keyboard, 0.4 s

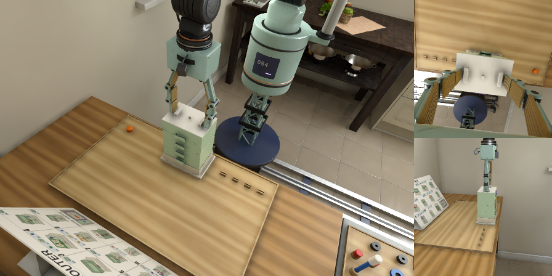R -6 537 600, 0 100 0, -88 0 47, 114. Base. Camera 784, 6 73 68, 100 -9 0

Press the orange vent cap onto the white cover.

> a1 r20
